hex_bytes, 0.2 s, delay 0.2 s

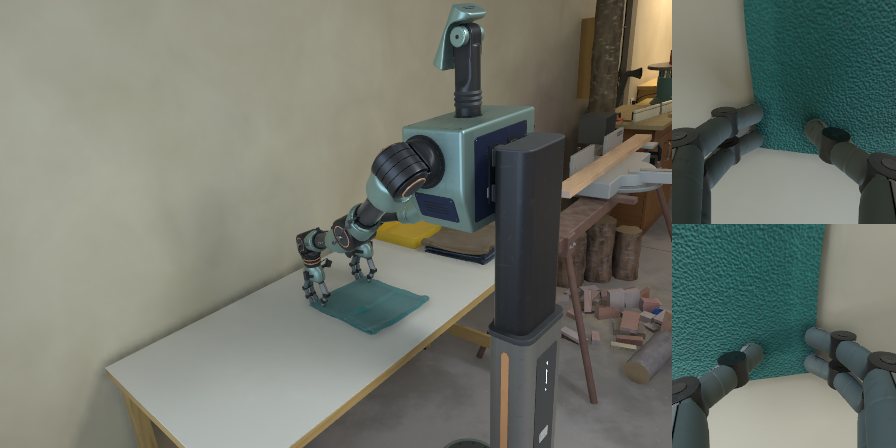R 17 855 1687, -6 100 0, -67 -4 74, 32, tips 0 -25 145, 12 24 147, -12 24 146. L -152 856 1538, 1 100 6, 68 4 -73, 32, tips 0 25 145, 12 -24 146, -12 -24 147. Base. Camera 876, -4 35 94, 99 10 0

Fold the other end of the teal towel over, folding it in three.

7F77FC808800800800BBD80080080080080080080080B80C806805802800800800BC9800800800800800800800800800800800800
